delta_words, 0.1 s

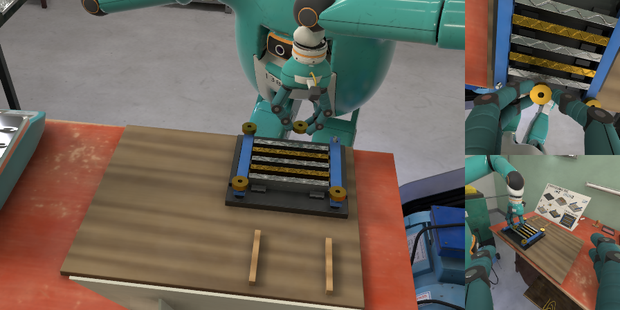R -126 407 1120, 42 32 -85, -83 -23 -50, 126, tips 0 -75 146, 12 74 147, -12 74 147. L 149 632 876, 0 100 0, -100 0 -4, 21, tips 0 19 145, 12 -19 146, -12 -19 146. Base. Camera 725, 2 63 78, 100 -3 0

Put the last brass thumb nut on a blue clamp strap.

R right 0 tipaway 0 L right 49 down 5 away 6 tipaway 1 ccw 19 close 15t500490497i500510497m500506498 B500500500
